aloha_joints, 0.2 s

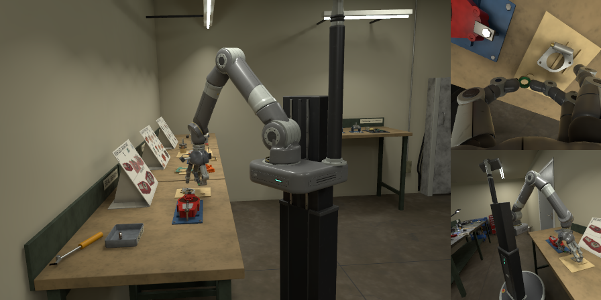R joints 79 35 -5 112 -5 39 3, 122 -500 944, 0 0 -100, -17 -98 0, 18, tips 0 -24 158, 30 100 174, 0 17 160, -30 106 171. Torso joints 844. Base. Camera 1044 966 1419, -59 -79 -17, -80 60 -3
[1.379, 0.606, -0.083, 1.950, -0.083, 0.680, 0.045, 0.12, 0.000, -0.024, 0.158, 0.030, 0.100, 0.174, 0.000, 0.017, 0.160, -0.030, 0.106, 0.171, 0.844, 0.000, 0.000, 0.000]

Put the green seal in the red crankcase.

[1.346, 0.552, -0.035, 2.015, -0.139, 0.667, -0.060, 0.02, 0.000, -0.021, 0.157, 0.030, 0.101, 0.173, 0.000, 0.013, 0.158, -0.030, 0.105, 0.171, 0.844, 0.000, 0.000, 0.000]
